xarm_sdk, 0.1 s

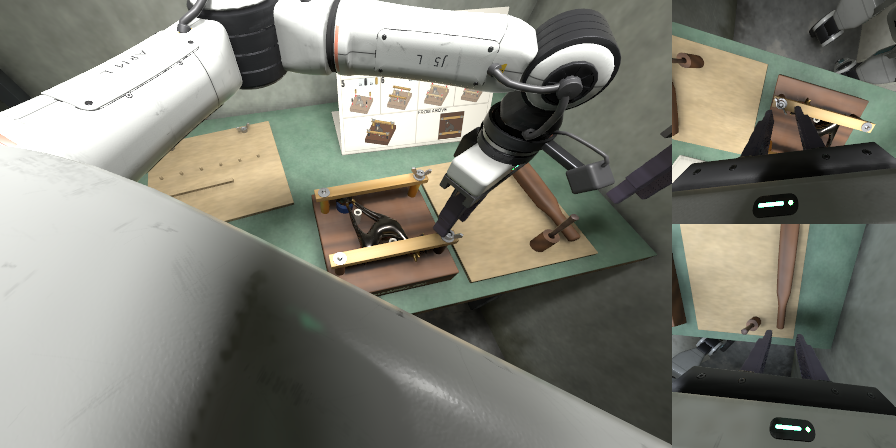R 629 -298 163, 0 0 -100, 61 -79 0, 44. L 431 -33 153, 0 0 -100, -90 43 0, 40. Base. Head 28 59. Camera 130 31 536, 46 24 -86, 46 -89 0
right.set_servo_cartesian([629.4, -298.3, 162.8, 179.9, 0.2, 37.8])
right.set_gripper_position(292)
left.set_servo_cartesian([431.4, -33.4, 153.0, -179.9, 0.0, -115.5])
left.set_gripper_position(265)
base.move(0.0, 0.0, 0.0)
head.move(27.7, 59.0)

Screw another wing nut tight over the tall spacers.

right.set_servo_cartesian([629.5, -298.0, 162.7, 179.9, 0.3, 37.8])
left.set_servo_cartesian([430.6, 12.8, 158.6, -180.0, 0.0, -105.7])
left.set_gripper_position(205)
base.move(0.0, 0.1, 0.0)
